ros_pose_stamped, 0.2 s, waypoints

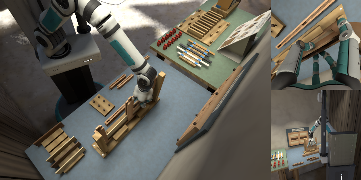R 498 321 139, -3 -1 -100, 93 36 -3, 19, tips 0 -20 147, 89 -30 145, 9 13 147, -10 14 147, -89 -29 145. Base. Camera 845 70 934, -46 27 -85, 44 89 5
pose: {position: {x: 0.4982, y: 0.3210, z: 0.1388}, orientation: {x: -0.566, y: -0.825, z: 0.013, w: 0.012}}
gripper: {position: 0.0193}
thumb: {thumb_x: 0.0000, thumb_y: -0.0198, thumb_z: 0.1471}
index: {index_x: 0.0890, index_y: -0.0296, index_z: 0.1448}
middle: {middle_x: 0.0091, middle_y: 0.0135, middle_z: 0.1466}
ring: {ring_x: -0.0099, ring_y: 0.0137, ring_z: 0.1469}
little: {little_x: -0.0888, little_y: -0.0289, little_z: 0.1451}
base: {forward: 0.0000, left: 0.0000, turn_left: 0.000}

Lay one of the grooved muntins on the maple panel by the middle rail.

pose: {position: {x: 0.4984, y: 0.3216, z: 0.1444}, orientation: {x: -0.566, y: -0.824, z: 0.013, w: 0.012}}
gripper: {position: 0.0199}
thumb: {thumb_x: 0.0000, thumb_y: -0.0192, thumb_z: 0.1460}
index: {index_x: 0.0897, index_y: -0.0295, index_z: 0.1447}
middle: {middle_x: 0.0100, middle_y: 0.0145, middle_z: 0.1456}
ring: {ring_x: -0.0106, ring_y: 0.0132, ring_z: 0.1460}
little: {little_x: -0.0889, little_y: -0.0289, little_z: 0.1450}
